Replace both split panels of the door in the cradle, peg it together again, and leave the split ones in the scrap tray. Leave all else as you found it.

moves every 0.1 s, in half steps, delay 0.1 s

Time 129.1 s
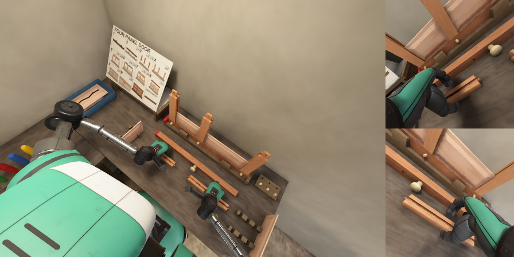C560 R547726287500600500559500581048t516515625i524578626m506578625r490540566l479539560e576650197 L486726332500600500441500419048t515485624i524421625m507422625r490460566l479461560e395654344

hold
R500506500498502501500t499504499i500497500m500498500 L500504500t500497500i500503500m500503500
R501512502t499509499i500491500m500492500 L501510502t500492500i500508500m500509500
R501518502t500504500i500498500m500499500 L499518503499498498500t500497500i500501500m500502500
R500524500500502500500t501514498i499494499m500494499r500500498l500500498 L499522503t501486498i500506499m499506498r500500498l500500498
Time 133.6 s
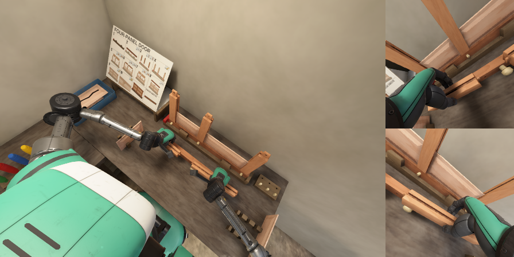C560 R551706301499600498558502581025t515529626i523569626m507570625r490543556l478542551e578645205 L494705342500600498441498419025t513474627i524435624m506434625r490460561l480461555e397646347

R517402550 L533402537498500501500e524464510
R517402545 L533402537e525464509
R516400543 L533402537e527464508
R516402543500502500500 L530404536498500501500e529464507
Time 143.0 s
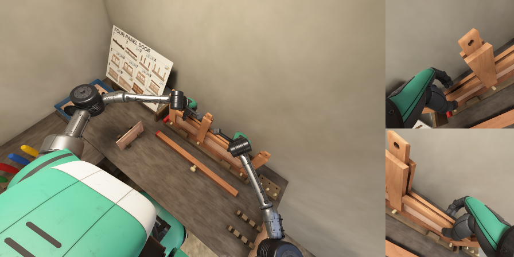C560 R569680330498600499555502583043t515520626i524577626m507579625r490542559l478541553e578637226 L515682371494600496439493421043t513482625i524425625m507425625r490460562l479461556e417636351

R511444397502460499500i500497500m500497500r500500504l500500503 L416462445500540504500t501498500i500502501m500503500r500500502
R508448396502460499500i500497500m500496500l500500502 L412464445498540505500t501498500i500503500r500500502l500500502
R507454394500460500500t501501500m500497500r500500502 L410466446496540505500i500504500
R505460391497460499500 L407468448495540503500t500499500i500502500r500499501l500500501
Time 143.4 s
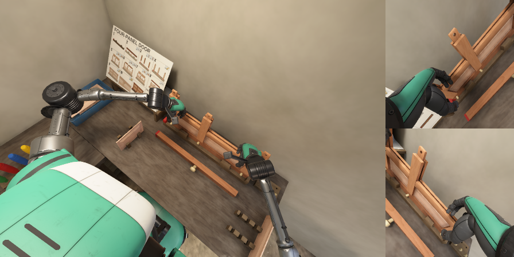C560 R571668310498600500530501595043t514518625i524575626m507577625r490541564l478540557e579634203 L498673359490600499420492440043t515482624i524423625m507425625r490460565l479461558e398633348

R502466388496460497500r500499501l500500501 L402470452490540503500
R501474386496460497500r500499501 L398474457486540503500
R498484386495462496500 L395480465481536503500
R495494385495462496500r500500501l501499501 L396490474477534503500
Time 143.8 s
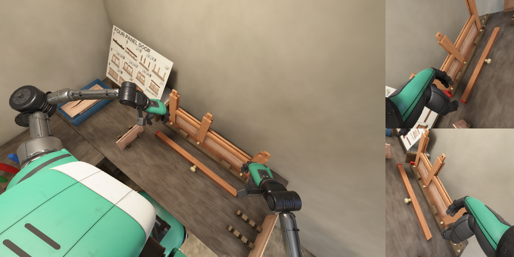C560 R571661286500600498502502600041t515519625i524574626m507575625r490541565l478540559e572632181 L477667349488599497407488466041t515481624i524425625m507425625r490460566l479461559e377632339

R495508385495464496500 L404506485478534501500
R502522388494464494500 L415522498483536498500
R517536396495462496500e438504435 L430536508489538497500
R534548407497460499500 L445546516493538495500
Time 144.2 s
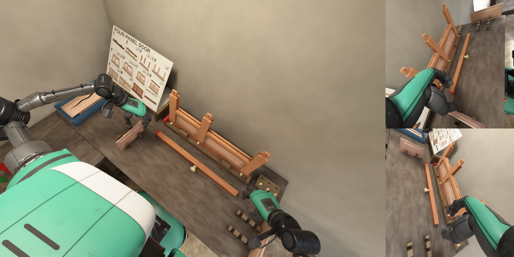C560 R571662263505600496476505597041t515519625i524574626m507575625r490540566l479539560e559630162 L457667345486598487401485492041t515481624i524425625m507425625r490460566l479461559e362632326

R551562421498460501500 L456554519496538493500
R563572430496460502500 L462558522502540492500
R571574442497460504500 L468560526506540490500
R575576453498462505500 L471562527506538490500
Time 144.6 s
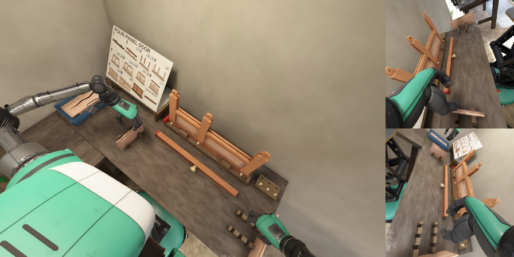C560 R580674245506600497449505586041t515519625i524574626m507575625r490540566l479539560e552631155 L447678349488599488403491520041t515481624i524425625m507425625r490460566l479461559e357631321

R580578462500464504500 L476564527505538488500
R581578469500466504500 L478564527507538487500
R575578476500468504500 L480566526510536488500
R565574481500472504500 L484568525508532489500
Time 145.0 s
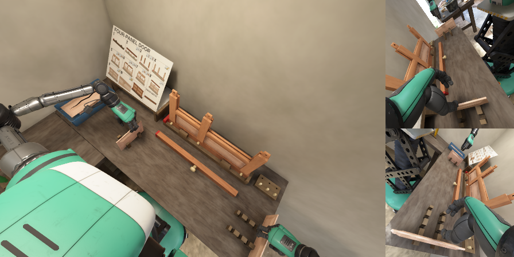C560 R596690237501600499428502570041t515519625i524574626m507575625r490540566l479539560e560632163 L442691354495600495411498546041t515481624i524425625m507425625r490460566l479461559e358632322

R542562489499482503500 L491560516505520493500
R520546496 L495544507503510496500
R506524499499498498500 L496524502
L497508499502500499500
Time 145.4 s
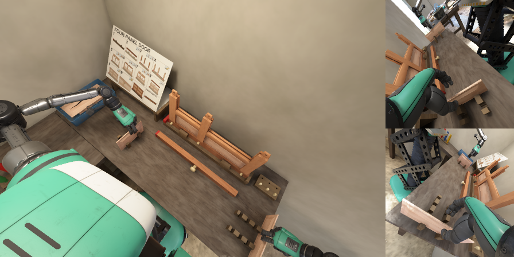C560 R606704234498600499419499559041t515519625i524574626m507575625r490540566l479539560e567634172 L440704358500600499420501559041t515481624i524425625m507425625r490460566l479461559e361634325

hold
L500498500
hold
hold
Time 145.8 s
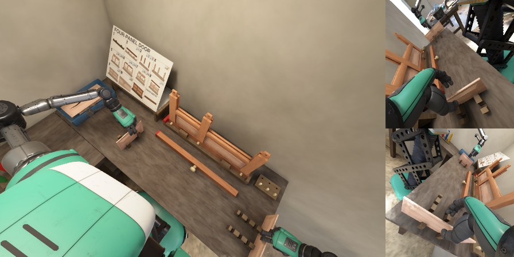C560 R606705234499600499419500559041t515519625i524574626m507575625r490540566l479539560e568634173 L439705358500600499420501559041t515481624i524425625m507425625r490460566l479461559e361634325

hold
R501498502
hold
hold
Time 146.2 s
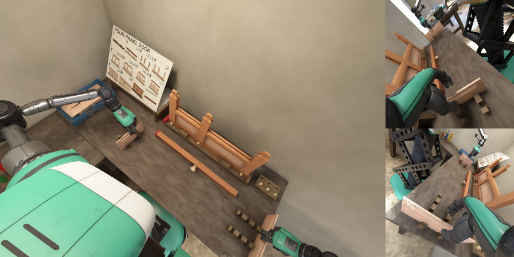C560 R606705234499600499419500559041t515519625i524574626m507575625r490540566l479539560e568634173 L439705358500600500420500559041t515481624i524425625m507425625r490460566l479461559e361634325

hold
R499508498t500505500i500494500m500494500 L500508500t500495500i500505500m500505500
R499518498m500489500 L500516500498500501500t500489500i500510500m500510500
R499530498t500505500i500493500m500495500 L500528500t500493499i500503500m500503500
R500536500t500505500i500494500m500495500 L501536502t500501500i500501500m500501500
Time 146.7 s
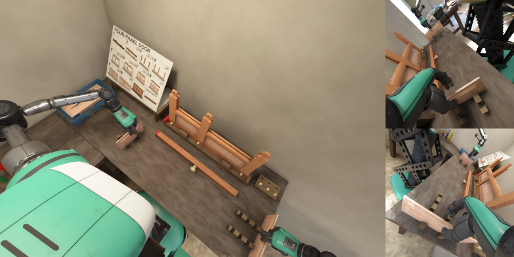C560 R606707234499600499419500559030t515523625i524569626m507567625r490540566l479539560e568635173 L439707358500600499420501559028t515474624i524432625m507432625r490460566l479461559e361635326

R500540500t500505500 L500542500t500498500i500503500m500503500
R500538500t500502500i500498500m500499500 L500538500t501493499i500505499m500505499
R499530498t500506499i500496499m499496499r500500499l500500499 L500530500t502480495i499510498m499509497r500500497l500500498
R500520500t499502500i500500499m500499500r499500500l500500499 L499520498t500499500i500501500m500502500r500500501l500500501
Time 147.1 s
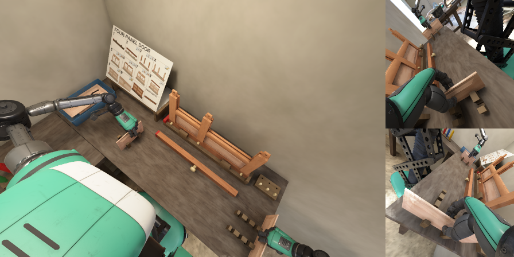C560 R606715234498600499419499559023t516527625i524564626m507565625r490540566l479539560e569636175 L440715358500600498420501559020t516470624i524435625m507435624r490460566l479461559e363636327

Rl500501500 L499510498t500497499i500502500m500502500r499500500l501500500
Ri500502500l500500501 Lt500491497i499504499m500504499r499500498l500499498
Rm500501500r500500501 L500500500t501488496i499507498m500506498r500500497l501500497
Lt501492498i500505499r500500497l501500497
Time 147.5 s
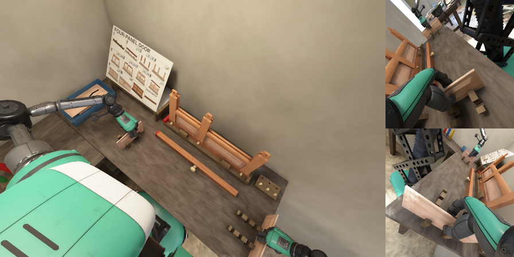C560 R606717234499600499419499559020t515529625i524564625m507564625r490540566l479539560e570636176 L439717358500600499420501559011t516464622i523439624m506439624r490460564l479460558e363637328

Rr501500500 Lt499499503i498506500m498506501r500500498l501499498
Lt501486498i498509498m498510496
hold
Li499506498m500507496
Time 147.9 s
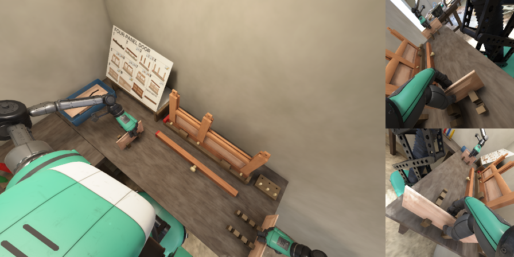C560 R606717234499600499419499559021t515529625i524564625m506564625r490540566l479539560e569636176 L439717358500600499420501559009t515466625i522442625m504442624r490460561l479460555e363637328

hold
Lt503484495
hold
Rr499500500
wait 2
Rt503519497i498491498m498489496
Rt503522495
Rt504522494i498491498m499489496
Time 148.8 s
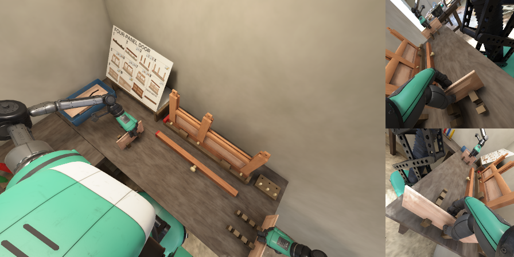C560 R606717234499600499419499559015t515533624i523562625m506562624r490540566l479539560e569636176 L439717358500600499420501560009t515465625i521441625m504441624r490460561l479460555e363637328

Rt504528488i498490497m499488494
Ri498489496
hold
hold
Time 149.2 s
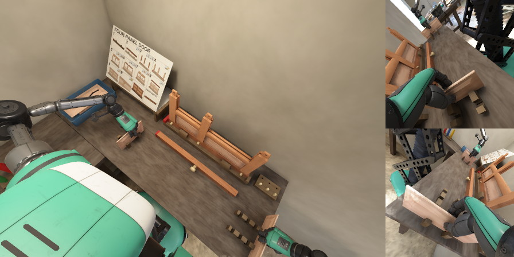C560 R606717234499600499419500559009t515537625i521560625m502560624r490540566l479539560e569636176 L440717358500600499420501560009t515465625i521441625m504441624r490460561l479460555e363637328

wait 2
R498494501 L500494500
R498486501 L500486500
R501480502 L500480500
R500476500 L500478500
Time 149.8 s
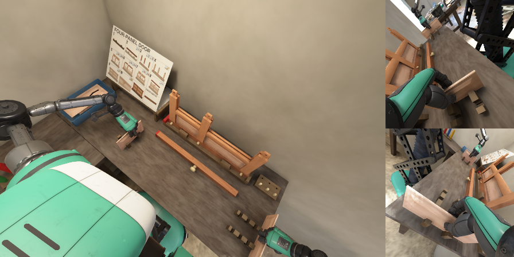C560 R606716234499600499419500559009t515537625i521560625m502560624r490540566l479539560e569636175 L439716358500600499420500560009t515465625i521441625m504441624r490460561l479460555e363637328

R498470501 L500472500
R498464501 L500464500
R499454498 L500456500
R499448498 L500450500
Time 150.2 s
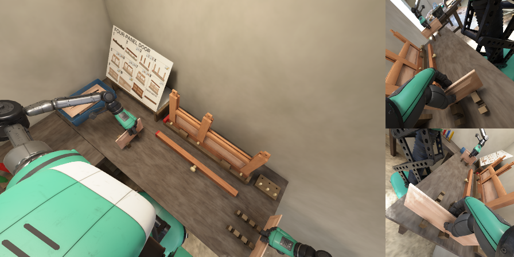C560 R606711234499600499419500559008t515537624i521561625m502560624r490540566l479539560e568635174 L439710358500600499420500560009t515465625i521441625m504441624r490460561l479460555e362636326

R498452501 L500454500
R500464500 L499464498
R500480500 L499480498
hold
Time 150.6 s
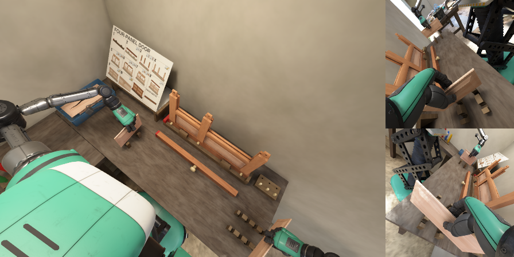C560 R606701234499600499419500559008t518538624i520562625m502558623r490540566l479539560e567634172 L440702358500600499420500559009t516465625i521440625m504442624r490460561l479460555e360634325

hold
hold
hold
Ri500489496
R499500498
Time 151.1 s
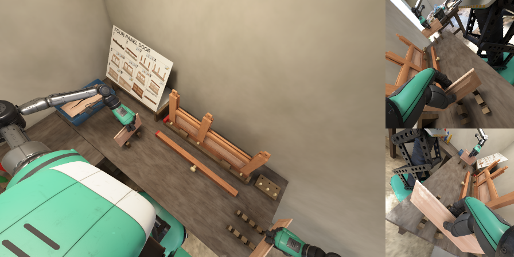C560 R606701234499600499419500559008t518538624i520562625m502558623r490540566l479539560e567634172 L440701358500600499420501559009t516465625i521440625m504442624r490460561l479460555e360634325

hold
hold
hold
R493486513500506500500 L507484505500492500500
R489472531500512500500 L517468511501484502500
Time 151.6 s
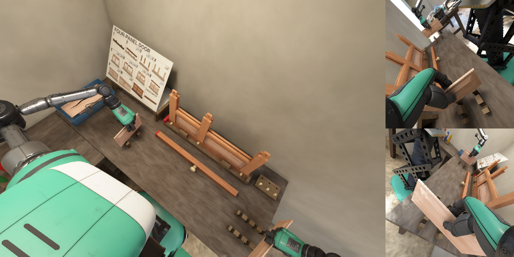C560 R606701234499600499419500559008t518538624i521563625m502558623r490540566l479539560e567634172 L440701358500600499420501559009t516465625i521440625m504442624r490460561l479460555e360634325

R484454551499522498500 L525450518500474504500
R481440567499528498500 L534440521501468506500
R475432577499532498500 L537434523503464505500
R473428582501534497500 L539432522503464505500
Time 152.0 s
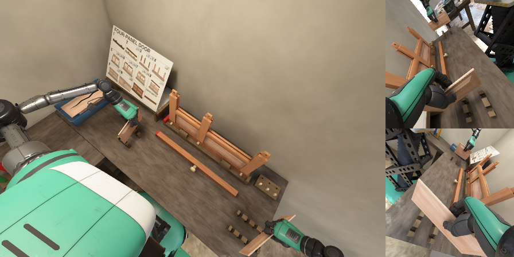C560 R603693244500600498428501570008t518538624i521563625m502558623r490540566l479539560e566633171 L445692362497600499411498545009t516465625i521440625m504442624r490460561l479460555e361633326

R473428582499534498500 L540432520501462506500
R473426582500532500500 L543434518500462504500
R472428583500532500500 L546434519502462504500
R473428585501532502500 L548434518502464504500
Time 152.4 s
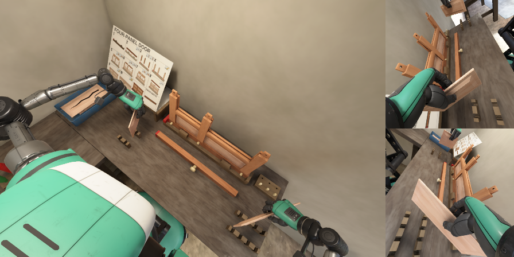C560 R598678261501600497447503585008t518538624i521563625m502558623r490540566l479539560e568632174 L453678366493600499402493519009t516465625i521440625m504442624r490460561l479460555e364633329

R472430583501532502500 L549432515502464504500
R472430583502530504500 L552434513502462504500
R469432582502530504500 L559436509503462501500
R467434583500530504500 L566436506502464499500e551486536
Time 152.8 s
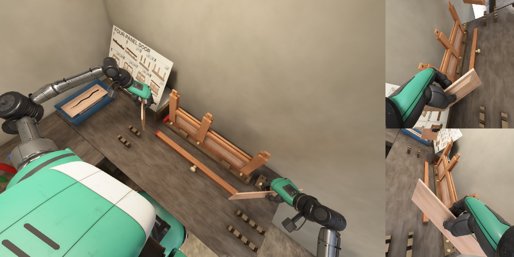C560 R592664279499600497468503595008t518538624i521563625m502558623r490540566l479539560e573632182 L464664370490600498401490492009t516465625i521440625m504442624r490460561l479460555e371633335

R461436584502530504500e521482557 L572438500502464499500
R455440582504532503500 L575440496501462497500
R451442583503534501500 L579442492500462496500
R446446581502534499500 L581444491500462496500
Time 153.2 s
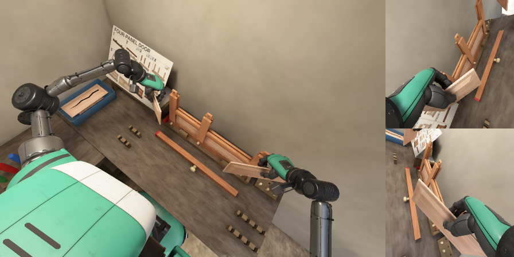C560 R584651296497600498490502599008t518538624i521563625m502558623r490540566l479539560e577629195 L479652370492600496406491466009t516465625i521440625m504442624r490460561l479460555e384630343

R444446582504534498500 L585446489502464495500
R441448581504536500500 L586446486502464495500
R440450579502536499500e494458582 L589446484499462494500
R443454580504534498500 L588450487499464494500
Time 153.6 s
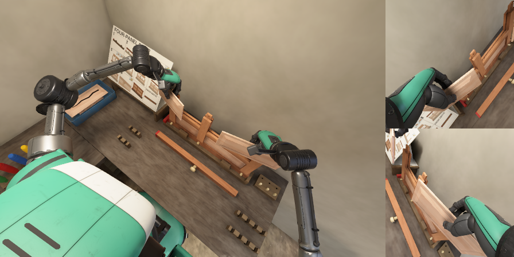C560 R572640314498600500515500599008t518538624i521563625m502558623r490540566l479539560e579623211 L497640368496600495418494442009t516465625i521440625m504442624r490460561l479460555e401624349

R463470581504530498500 L582468504501472493500
R488488579502522499500 L570486526502482495500e566478497
R509500563 L550502535501490497500
R517506541502504499500 L530506531
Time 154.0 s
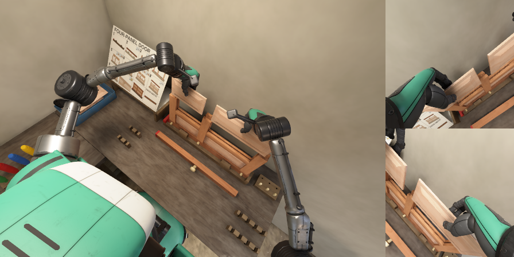C560 R565634331499600502536499593008t519538624i521563625m502558623r490540566l479539560e575616229 L514633369501600494432496427009t516465625i521440625m504442624r490460561l479460555e419618349

R513508516 L513506516
R505500502
hold
hold
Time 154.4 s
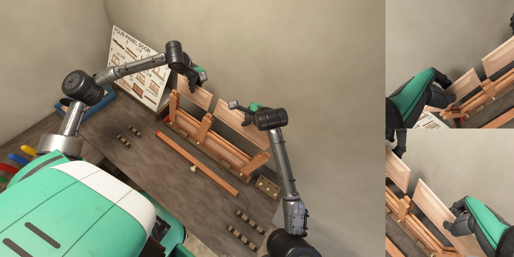C560 R567635337499600502537498593008t519538624i521563625m502558623r490540566l479539560e574616233 L519635373502600494433497426009t516465625i521440625m504442624r490460561l479460555e423618349

hold
L498500501
L498500501
hold
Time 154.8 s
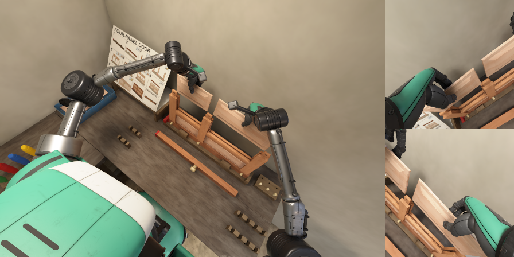C560 R567635336500600502537498593008t519538624i521563625m502558623r490540566l479539560e574616233 L518635373502600494433497426009t516465625i521440625m504442624r490460561l479460555e422618349

hold
R500492496505496504500 L497496499495502496500
R502490492508494507500 L496494502493502490500
R502500492506496506500 L496494502493502490500
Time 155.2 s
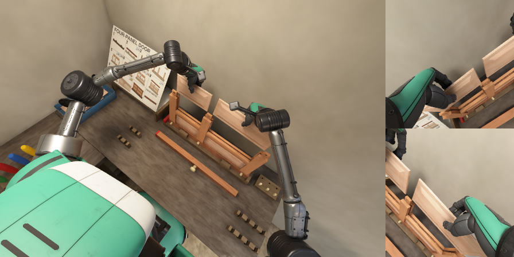C560 R567634336498600504536497593008t519538624i521563625m502558623r490540566l479539560e574616233 L518635374504600492432497426009t516465625i521440625m504442624r490460561l479460555e422619349

R502512495 L497496499496502493500
R503514494 L497506499498500496500
R507510492 L498514501
R506510494 L496514505
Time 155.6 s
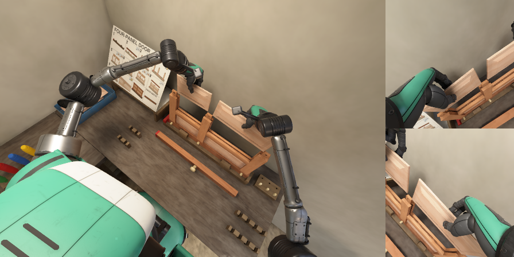C560 R568636335496600506535496594008t519538624i521563625m502558623r490540566l479539560e576618230 L518635374508599489432498427009t516465625i521440625m504442624r490460561l479460555e420620350

R500514500499500498500 L491510505
R495518503498500496500 L493510504
R490520503497500495500 L497514499501500502500
R493520504495500496500 L504520495503500505500
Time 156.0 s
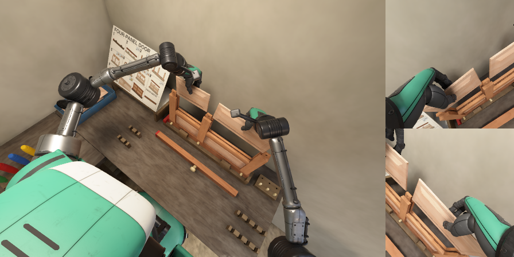C560 R568640335497600505535497594008t519538624i521563625m502558623r490540566l479539560e576620229 L517638375508599489432498427009t516465625i521440625m504442624r490460561l479460555e418622350

R495516503495500496500 L509522491506500508500
R498508501 L510520493506500508500
L506516494506500506500
L503508496
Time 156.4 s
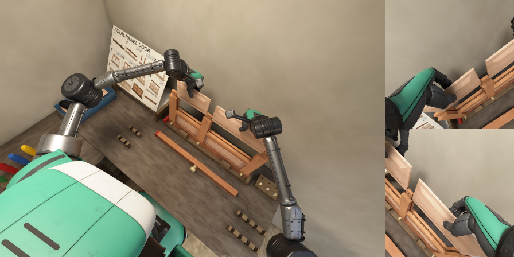C560 R568643336500600502535498594008t519538624i521563625m502558623r490540566l479539560e576620231 L518643374503600493432497427009t516465625i521440625m504442624r490460561l479460555e420623350

hold
hold
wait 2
L501496497
hold
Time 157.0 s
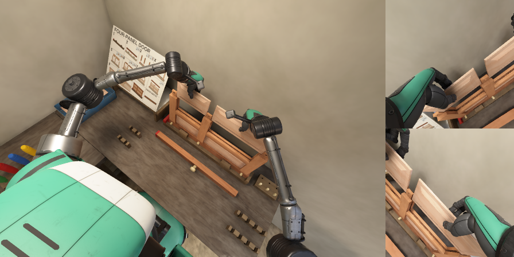C560 R568643336500600502535498594008t519538624i521563625m502558623r490540566l479539560e576620231 L519644373502600494432497427009t516465625i521440625m504442624r490460561l479460555e421623350

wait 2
R499500498 L499498498
R499502498503500501500 L499500498
R497504499 L499504498
R497504499 L499508498
